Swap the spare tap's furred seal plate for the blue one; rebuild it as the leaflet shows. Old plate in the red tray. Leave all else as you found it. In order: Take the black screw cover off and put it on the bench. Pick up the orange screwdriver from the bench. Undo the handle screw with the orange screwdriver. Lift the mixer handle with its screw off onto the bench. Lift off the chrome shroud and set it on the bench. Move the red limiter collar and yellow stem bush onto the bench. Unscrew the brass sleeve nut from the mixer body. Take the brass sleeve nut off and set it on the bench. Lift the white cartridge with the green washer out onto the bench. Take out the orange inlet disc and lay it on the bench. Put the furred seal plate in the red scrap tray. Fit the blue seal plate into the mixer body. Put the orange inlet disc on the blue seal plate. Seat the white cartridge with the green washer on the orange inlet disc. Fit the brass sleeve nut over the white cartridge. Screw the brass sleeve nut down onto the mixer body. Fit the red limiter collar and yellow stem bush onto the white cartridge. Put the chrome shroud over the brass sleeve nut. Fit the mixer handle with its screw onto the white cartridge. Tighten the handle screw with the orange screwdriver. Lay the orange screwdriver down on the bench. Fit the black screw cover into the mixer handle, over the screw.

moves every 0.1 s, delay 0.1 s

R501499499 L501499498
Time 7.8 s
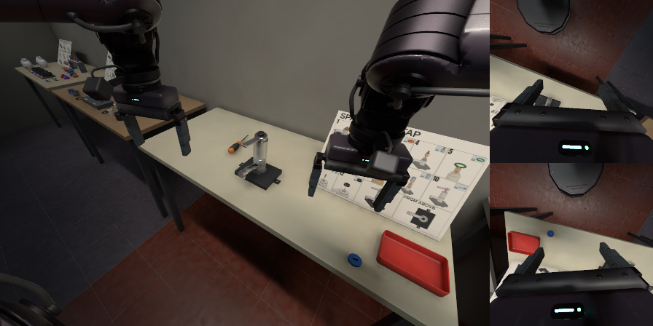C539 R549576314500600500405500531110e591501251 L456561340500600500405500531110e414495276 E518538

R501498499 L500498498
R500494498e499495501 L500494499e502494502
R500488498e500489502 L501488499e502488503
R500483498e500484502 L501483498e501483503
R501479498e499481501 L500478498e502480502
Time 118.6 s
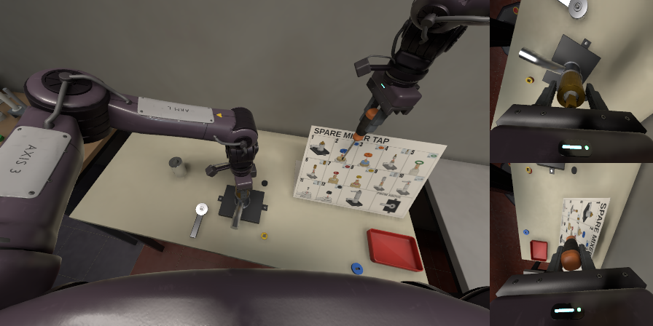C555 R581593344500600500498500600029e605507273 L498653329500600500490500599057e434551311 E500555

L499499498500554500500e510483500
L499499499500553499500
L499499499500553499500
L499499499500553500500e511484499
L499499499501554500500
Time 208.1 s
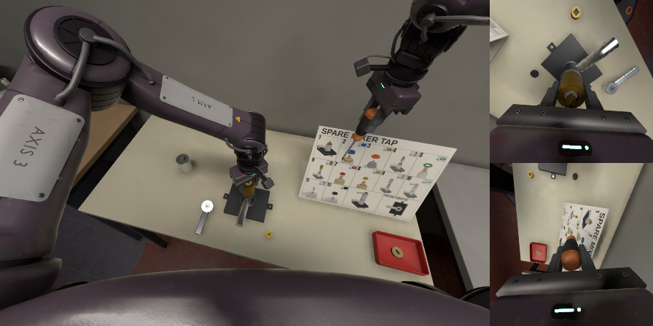C555 R581593344500600500498500600029e605508273 L504653330500600500412500452046e450533309 E500555

hold
L499498499500496500500
L499498498500476500500
L499499499500454500500
L498499500500445500500
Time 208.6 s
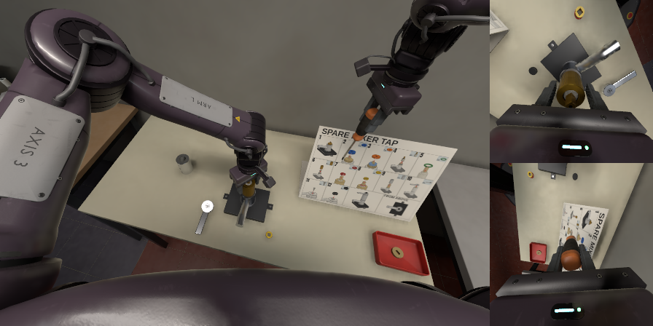C555 R581593344500600500498500600029e605508273 L504653330500600500421500439058e449535309 E500555

R498499499 L498499500500444500500
L499500498500444500500
L500500498500443500500
L499499499501443500500
L499499499501444500500
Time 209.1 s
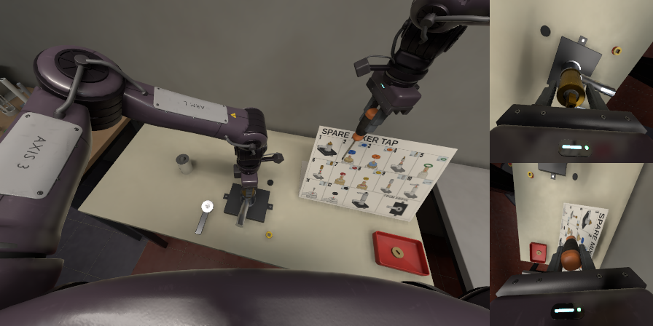C555 R581593343500600500498500600029e605508273 L504653330500600499516499401058e443545311 E500555

Re497500504 L499500498500444500500e496515500
L499500499500443500500
L499499499500443500500
L499499499500444500500
L499500499500444500500
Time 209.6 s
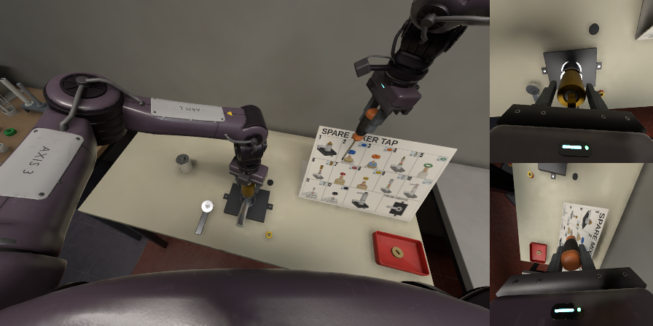C555 R581593344500600500498500600029e605508273 L504653330500600500595500469058e439554311 E500555

L499500498500444500500e502507500
L499499498500444500500e501500500
L499499499500443500500e501498500
L498500499500443500500e501499500
L499499499500444500500e502499500
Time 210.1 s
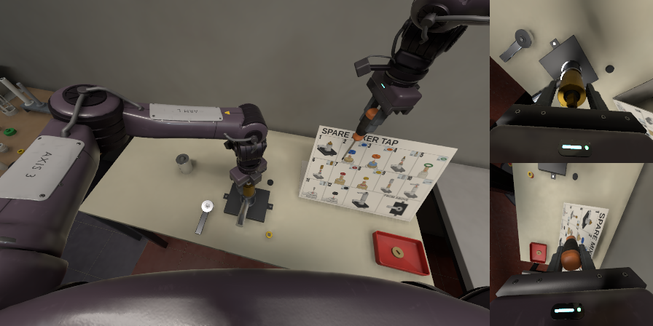C555 R581593343500600500498500600029e605508273 L504653330500600500572500569058e437557311 E500555

L499499498500444500500e502502500
L499499499500444500500e502503500
L499500499500443500500e502499500
L499499499500443500500e502501500
L499499499500444500500e502499500
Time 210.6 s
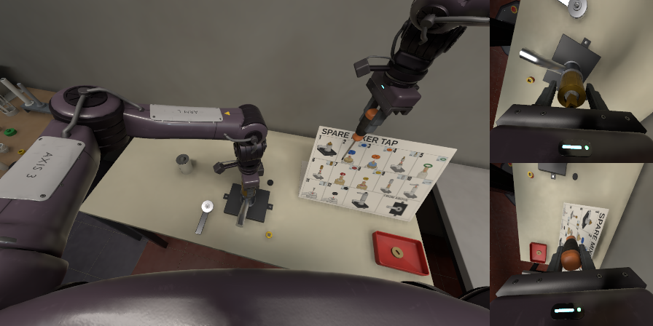C555 R581593343500600500498500600029e605508273 L504653330500600500473500596058e437557311 E500555

L499500499500447500460
L499499499500467500460e502505500
L498499498500489500460
hold
L499499499500500500460
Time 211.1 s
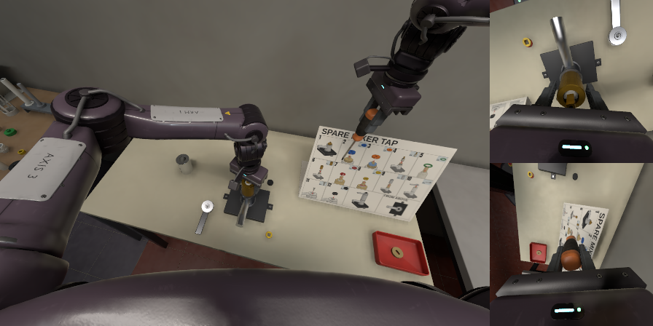C555 R581593343500600500498500600029e605508273 L504653330500600500416500554054e437558311 E500555

L499499499500500500490
L499499499500500500490
L499499499500500500490
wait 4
L499499499500524500500
L499499499500549500500e505487501
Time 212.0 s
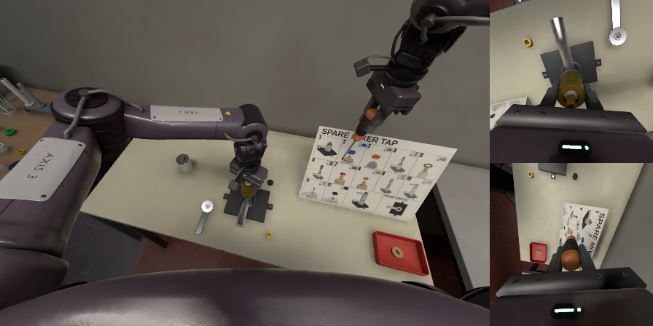C555 R581593344500600500498500600029e605508273 L504653330500600500419500558046e437558311 E500555

L500499499500556500500
L500500499500556500500e509483502
L500500499500557500500
L500500498500557500500
L500499498500557500500
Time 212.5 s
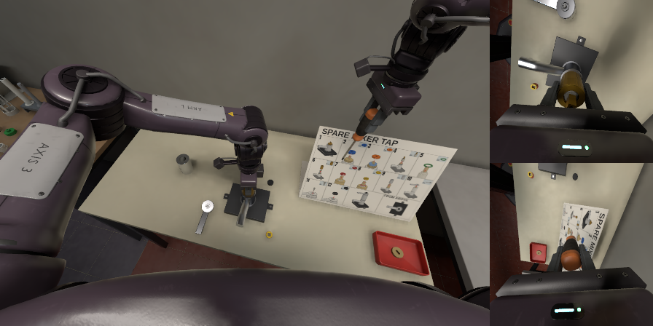C555 R581593344500600500498500600029e605508273 L504653330500600500512500599046e441550311 E500555

L500499498500557500500e511482499
L500500497500557500500
L500500497500556500500
L499500497500556500500e514482497
L499500497500557500500
